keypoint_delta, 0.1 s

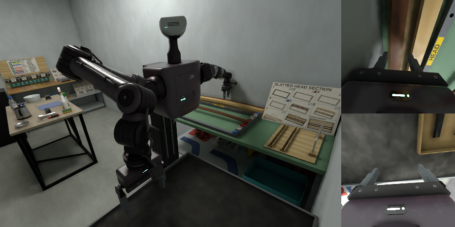R -105 398 342, 0 100 0, -73 0 -69, 110. L 500 567 1587, -1 100 0, -71 -1 -70, 57. Base. Camera 1441, -4 40 91, 100 9 0

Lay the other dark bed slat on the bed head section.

R500500500500500500500500500 L501500500499500500499500500 B500500500
